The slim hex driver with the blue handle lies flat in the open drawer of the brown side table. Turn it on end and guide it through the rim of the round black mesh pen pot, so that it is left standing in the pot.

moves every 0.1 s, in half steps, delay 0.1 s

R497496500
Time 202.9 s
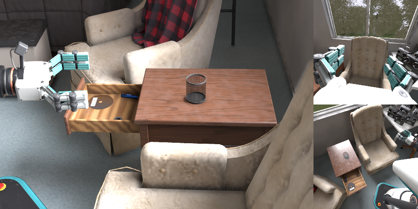C534 R456624465599507511509521403120e345534508

R497502500
R497516500e504522496
R497532500e501540499
R497542500e501548499
R497540500e503546497
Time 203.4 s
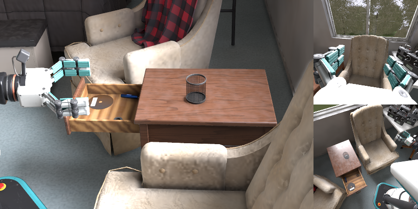C534 R456630465599507511509521403120e345538508

R497532500e501538499
R496516501e500522500
hold
R497498500
hold
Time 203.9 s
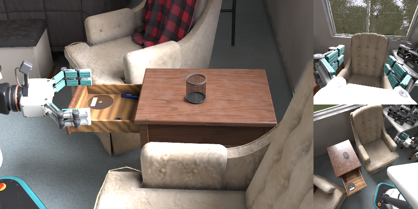C534 R456636465599507511509521403120e344546508

hold
R497496500496500499460
R497496500473498496460
R497498500446496495460
R497498500421494492460
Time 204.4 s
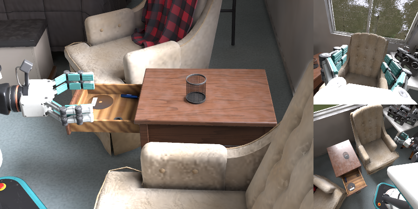C534 R456636465599507511510506401097e345546508

R497496500402492488460
R497496500395492487470
R497498500395494487500
R496498501395492487500
R497496500395492490500
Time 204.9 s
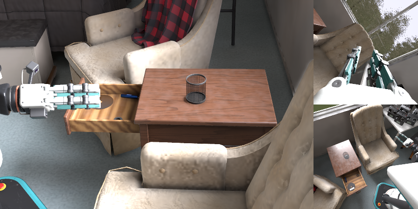C534 R456636465599507511512423437038e345546508

R497496500395494490500
R497498503395492487500
R497498500395492487500
R499496499394494488500
R497496500394494488500
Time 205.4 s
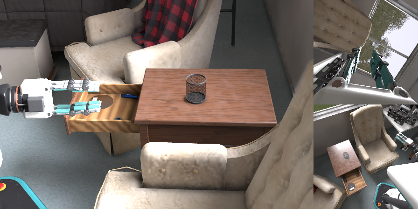C534 R456636465599507511503405532038e345546508

R496496501397492488500
R497498500404492490500
R499500504414492491500
R503512531441488495500
R511528561465482502500
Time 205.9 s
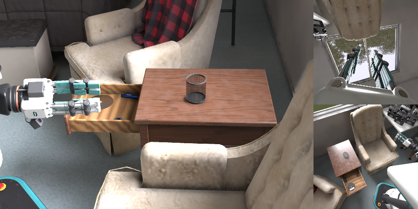C534 R457637466599508512491466594038e345546508

R515538579475478506500
R515544588476476507500
R512546590475474506500
R511546592473472505500
R511544592473472505500
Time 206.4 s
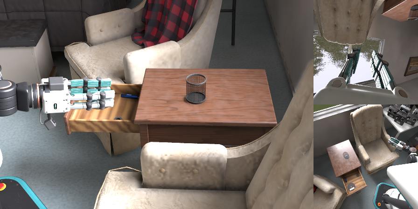C534 R461649489594517530471490595038e352549509

R511544592475472503500
R508546592475472503500
R508546592475472503500
R507544593476472502500
R504546593475472500500
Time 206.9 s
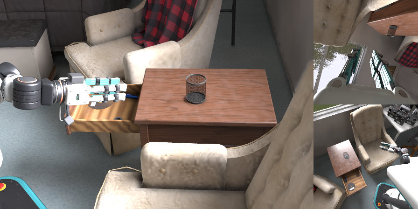C534 R465662514583529547448512584038e362552512

R502546592476470499500
R502546592476470499500
R502546592476470499500
R501546591476470499500
R500546589476470496500
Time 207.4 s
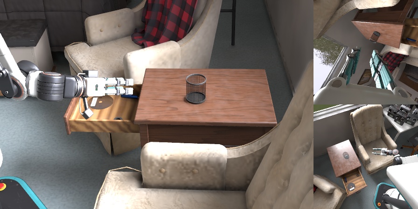C534 R466676540569541560428530562038e372557519

R498544591477470495500
R497544592479470496500
R497546592479470496500
R495546591477470495500
R494546589477470495500
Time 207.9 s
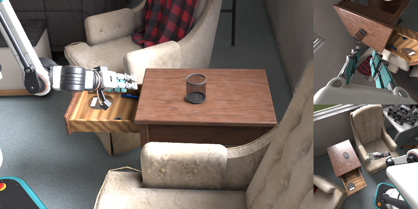C534 R466690565552552568416544532038e382563530

R492544588479470493500
R492544588482468493500
R492544588482468493500
R492546588480470492500
R490546588480468492500
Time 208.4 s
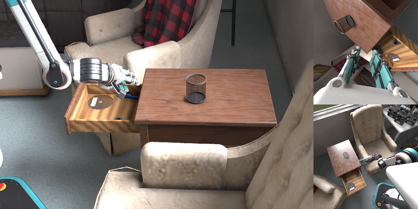C534 R465703590536562569415553497038e390570543

R487544588482468493500
R488544586482468493500
R488546586482468490500
R487546585483468492500
R485544584483468492500
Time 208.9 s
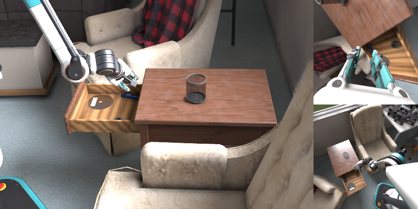C534 R463717614520572566426555462038e395579559

R485544584484468490500
R484544585484468490500
R485544584484468490500
R484546582484468490500
R484548579484468490500
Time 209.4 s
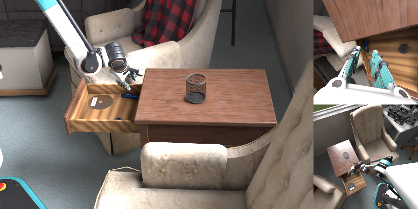C534 R459731637508581558447553434038e396589576

R484552574486468489500
R486552560487470490500
R488550544490474493500
R490542530491480494500
R493530518494486494500
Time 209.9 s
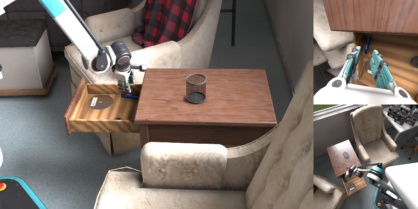C534 R456746654499587549472547416038e396602590

R493516510
hold
R499496499500500500500
R500496500
R499498501500500500485
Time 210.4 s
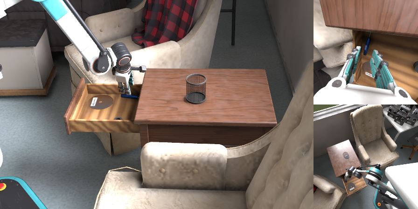C534 R455749656499588547477545414038e396606592

R499508507497498500500
R497520514496498501500
R499532521493498501500
R500538523493496501500
R499538521
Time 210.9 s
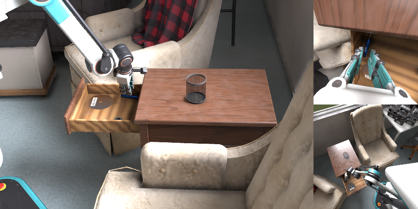C534 R455755659497590543478542412023e397611595

R500532517
R502524513
R502518510
R500514506
R499508504
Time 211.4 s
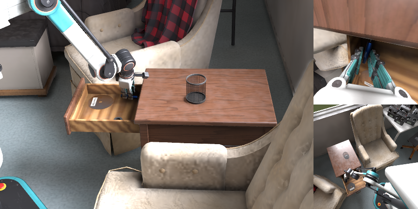C534 R456763663496590543478541411023e397621598

R499502501
hold
hold
R499498501500500500477
hold
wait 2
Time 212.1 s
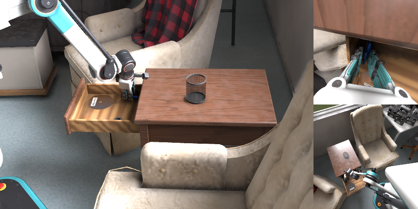C534 R456764664496590542478541411018e397622598

hold
hold
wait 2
R490490499500500503500
R480478497
R469464497501500507500
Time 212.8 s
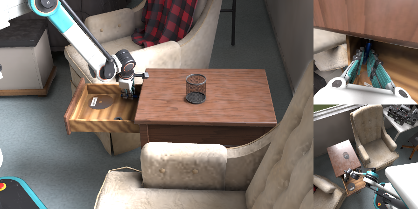C534 R455763664496590543478541411016e397621598

R460454498503500511500
R449444501504500516500
R442436502504500518500
R446420503504500518500
R459406505504500516500
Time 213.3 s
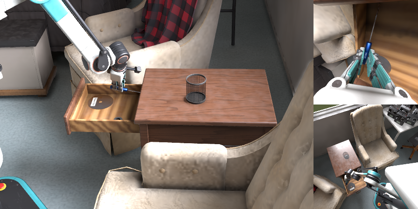C534 R444750663486588545473540413015e394608597

R483406506511508511500
R503416508518518510500
R518430507523524508500
R528442505524528504500
R538446498524530504500
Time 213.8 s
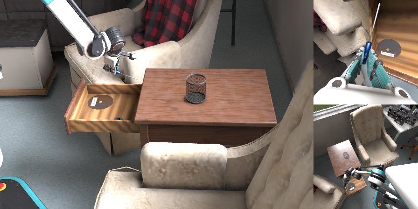C534 R440728665482580557459547422015e390592592

R547448492526530505500
R554450488526528505500
R555450487524528507500
R556450485524528507500
R556452482524530507500
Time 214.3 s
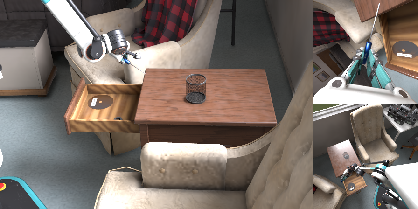C534 R453714663497564576438559448015e392588584

R558454481524530507500
R556454480524528507500
R558456478526528508500
R558458475524528510500
R559458474524528510500
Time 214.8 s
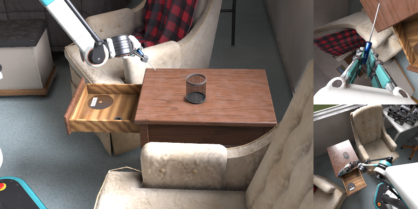C534 R470702658515546587424562481015e395587577

R561460473524528510500
R560462470524528510500
R559464468524528510500
R559466465526526508500
R560468464526526508500
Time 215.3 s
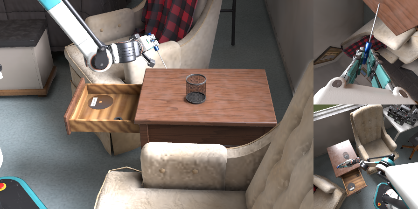C534 R487692650535529589417554515015e398588571

R560472461526528511500
R559474460526526511500
R558476458526526511500
R558478456526526511500
R558480456526526511500
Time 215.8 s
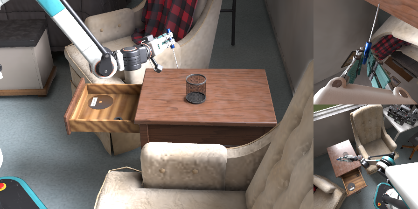C534 R504685639554512583420538546015e401592567

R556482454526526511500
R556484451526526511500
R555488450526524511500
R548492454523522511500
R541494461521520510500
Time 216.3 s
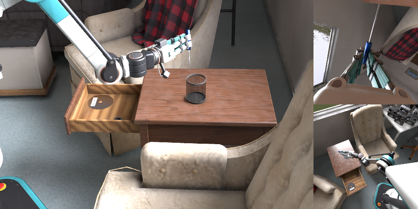C534 R521682625571501570431514571015e404597565

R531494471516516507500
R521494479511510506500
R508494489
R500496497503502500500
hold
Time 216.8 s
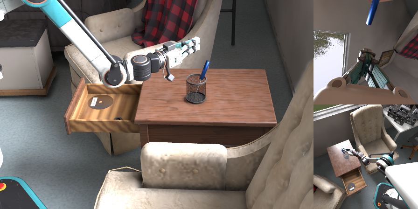C534 R529681618579497561439500579000e405600564

hold
hold
R499502499499500507540
R501510496494498514540
R504518493493498521540
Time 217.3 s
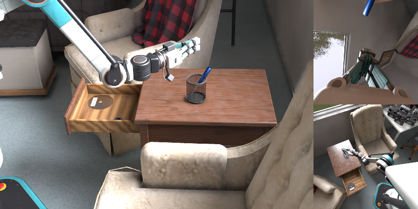C534 R529682618580499560440498580000e405599564

R506524491492498528537
R506528491490496533500
R506528491490496533500
R504528490490498533500
R503526491490498533500
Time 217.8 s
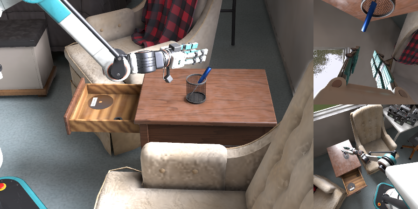C534 R531689616575523562439489578044e404595561

R506526491490496533500
R506526491488496533500
R504528490488498533500
R504528493489498531500
R513534501492498528500
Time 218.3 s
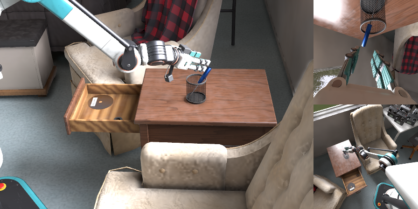C534 R532698613561551560442478578044e404595559

R521538513495498523500
R523536522496498513500
R520528525
R514518522
R510512515
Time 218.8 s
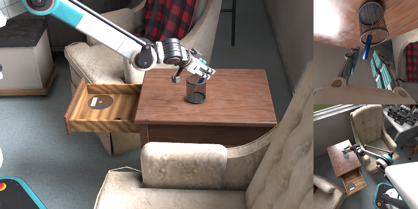C534 R538708617550564558445472579044e408606561

R506504508
R500498503
hold
hold
hold
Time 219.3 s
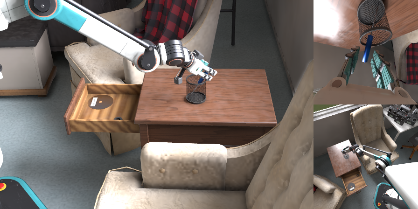C534 R540711619551564558445472579044e409610563

hold
R497494500
R497492500
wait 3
R497496500500500500460
R497496500500500500460
R497496500500500500460
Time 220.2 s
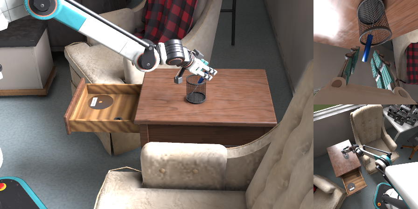C534 R540710619551564558445472579044e408609563

R499496501500500500460
hold
hold
R497496500
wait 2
R494482500501502493500
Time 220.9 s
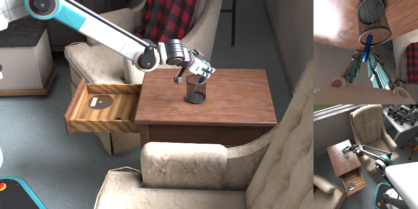C534 R540710619551564558445472579020e408609563

R492464500500502486500
R484442502500502477500
R479426502500504472500
R477420500501504467500
R477422500500504466500
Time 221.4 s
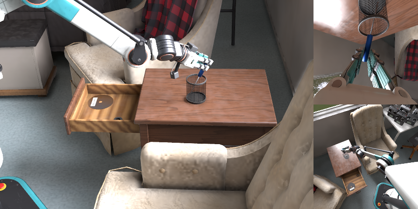C534 R537699619561555557443480580020e404598563

R476426502500504466500
R476430504501504467500
R480442503501502473500
R486458500500502480500
R492478500500502489500
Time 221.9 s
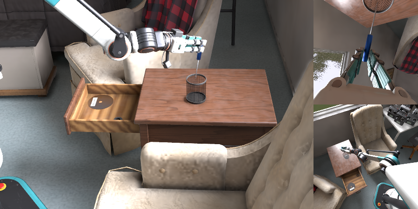C534 R531681620576535555443498582020e397585564

R496494501
R500512503499500501500
R501528501499500504500
R501544501497500506500
R503556503494500509500
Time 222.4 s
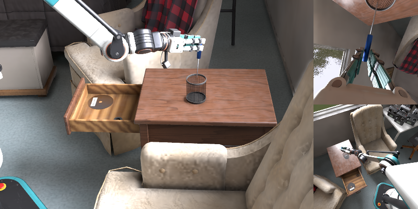C534 R531682620578532554443500582020e398586565

R501560504493500510500
R501558504493500510500
R501550501493500507500
R500544503494500506500
R500534503497500506500
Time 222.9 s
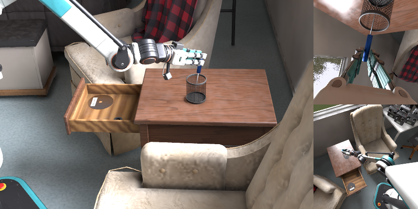C534 R532698621575541552443500582020e402595567

R500526503
R499516501497500503500
R497510500
R497504500499500501500
hold
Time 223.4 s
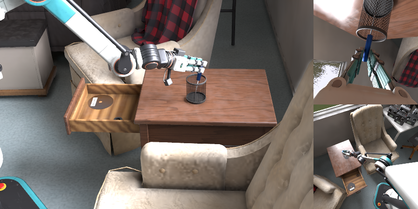C534 R532706621574545551443500582020e404600568

hold
R497496500500500500540
R497496500500500500540
R499496501500500500540
R500496500500500500537
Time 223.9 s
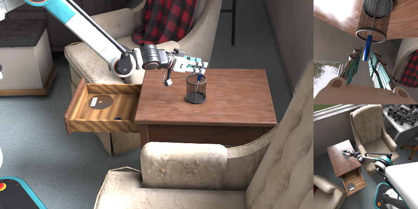C534 R532706621573545551443500582040e404601568

hold
hold
R496494499
R487484493
R477474486
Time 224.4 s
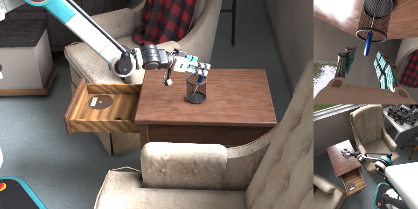C534 R532706621573546551443500582066e404600568

R466460478
R456448471
R447440465
R446440464
R450444465
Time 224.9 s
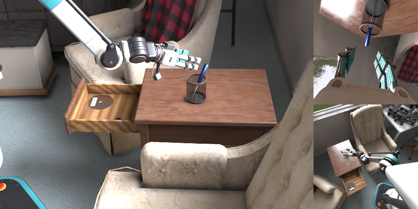C534 R521694613573545550443500582066e398586564

R456450471
R469464481
R480478489
hold
R496494499
